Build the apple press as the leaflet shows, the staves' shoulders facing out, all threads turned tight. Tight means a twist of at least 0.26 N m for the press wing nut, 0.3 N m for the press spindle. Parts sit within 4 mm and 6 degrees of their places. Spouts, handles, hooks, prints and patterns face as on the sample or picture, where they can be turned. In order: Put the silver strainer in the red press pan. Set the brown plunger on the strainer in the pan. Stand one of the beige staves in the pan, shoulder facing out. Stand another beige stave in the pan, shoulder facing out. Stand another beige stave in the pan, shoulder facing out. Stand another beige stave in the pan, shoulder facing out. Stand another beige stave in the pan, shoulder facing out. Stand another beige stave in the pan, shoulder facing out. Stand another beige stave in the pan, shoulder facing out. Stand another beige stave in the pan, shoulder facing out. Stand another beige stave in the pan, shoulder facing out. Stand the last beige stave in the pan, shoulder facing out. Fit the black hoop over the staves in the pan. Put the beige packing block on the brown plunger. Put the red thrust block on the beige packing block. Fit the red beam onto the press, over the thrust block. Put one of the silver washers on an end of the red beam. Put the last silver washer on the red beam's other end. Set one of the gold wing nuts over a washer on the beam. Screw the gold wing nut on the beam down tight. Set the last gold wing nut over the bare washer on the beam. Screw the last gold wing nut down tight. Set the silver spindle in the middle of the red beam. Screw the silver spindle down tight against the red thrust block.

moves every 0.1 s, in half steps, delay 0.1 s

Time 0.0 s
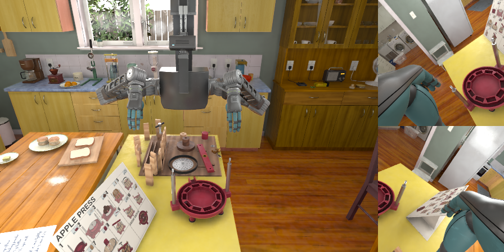C526 R441615499500600500500500400096t515488623i521606624m504606625r487607622e378608576 L548619502500600500501500600096t515512623i521394624m504394625r487393622e603623577

hold
R500498500 L500498500
R500492500e500492500 L500492500e500492500
R500482500e500482500 L500482500e500482500
R500474500e500474500 L500474500e500472500
R500468500e500466500 L500466500e500466500
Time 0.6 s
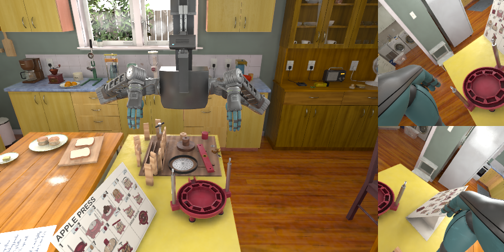C526 R441613499500600500500500400096t515488623i521606624m504606625r487607622e378606576 L548617502500600500501500600096t515512623i521394624m504394625r487393622e603621576

R500460500e500460500 L500460500e500460500
R500452498e502456498 L500452500e498456498
R500446500e504452498 L500446500e498452498
R500452500e502454500 L500452500e498454498
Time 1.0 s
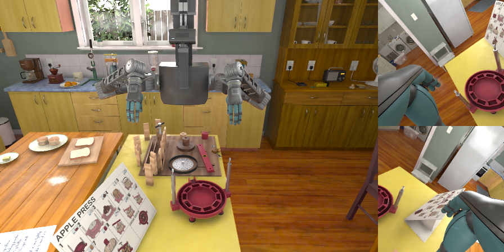C526 R441605499500600500500500400096t515488623i521606624m504606625r487607622e379597576 L548608502500600500501500600096t515512623i521394624m504394625r487393622e603613576

R500462500e500460500 L500462500e500462500
R500460500e500460500 L500462500e500462500
R500460500e500460500 L500460500e500460500
R500462500e500462500 L500462500e500462500
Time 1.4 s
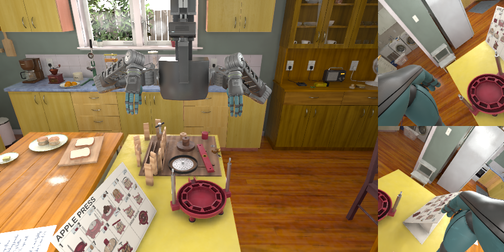C526 R441595499500600500500500400096t515488623i521606624m504606625r487607622e379588575 L548598502500600500501500600096t515512623i521394624m504394625r487393622e603603576

R500466500e500464500 L500464500e500464500
R500464500e500464500 L500464500e500464500
R500462500e500462500 L500462500e500462500
R500460500e500462500 L500462500e500462500
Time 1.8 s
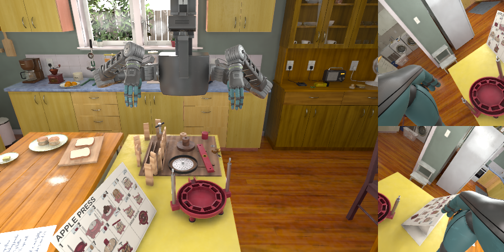C526 R441587499500600500500500400096t515488623i521606624m504606625r487607622e379580575 L548590502500600500501500600096t515512623i521394624m504394625r487393622e603595576

R500462500e500462500 L500462500e500462500
R500466500e500464500 L500466500e500464500
R500464500e500464500 L500464500e500464500
R500462500e500464500 L500464500e500464500
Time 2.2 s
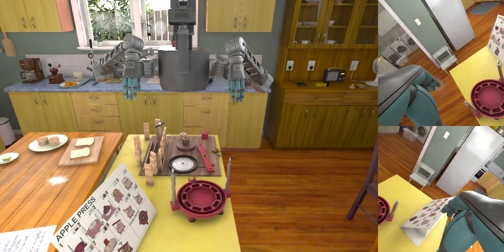C526 R441579499500600500500500400096t515488623i521606624m504606625r487607622e379572575 L548582502500600500501500600096t515512623i521394624m504394625r487393622e603587576

R500464500e500464500 L500464500e500464500
R500466500e500464500 L500466500e500464500
R500464500e500464500 L500464500e500464500
R500462500e500464500 L500462500e500462500
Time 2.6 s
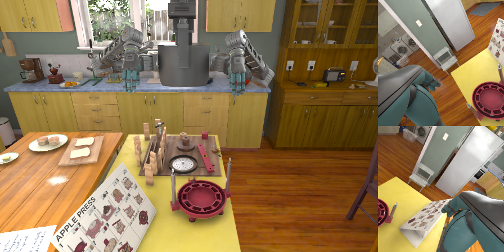C526 R441571499500600500500500400096t515488623i521606624m504606625r487607622e379564575 L548574502500600500501500600096t515512623i521394624m504394625r487393622e603579576

R500464500e500464500 L500462500e500462500
R500466500e500464500 L500464500e500464500
R500466500e500464500 L500466500e500466500
R500466500e500464500 L500466500e500466500
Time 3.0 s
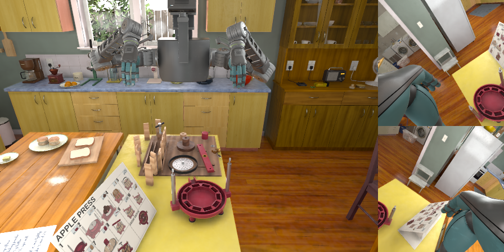C526 R441563499500600500500500400096t515488623i521606624m504606625r487607622e379556575 L548566502500600500501500600096t515512623i521394624m504394625r487393622e603571576

R500464500e500464500 L500464500e500464500
R500462500e500464500 L500464500e500464500
R500464500e500464500 L500464500e500464500
R500464500e500464500 L500464500e500464500
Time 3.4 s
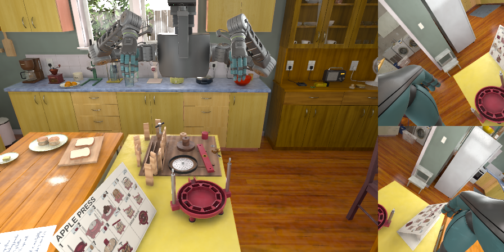C526 R441555499500600500500500400096t515488623i521606624m504606625r487607622e379549575 L548558502500600500501500600096t515512623i521394624m504394625r487393622e603564576

R500466500e500464500 L500466500e500464500
R500466500e500466500 L500466500e500466500
R500468500e500468500 L500468500e500466500
R500468500e500468500 L500468500e500468500
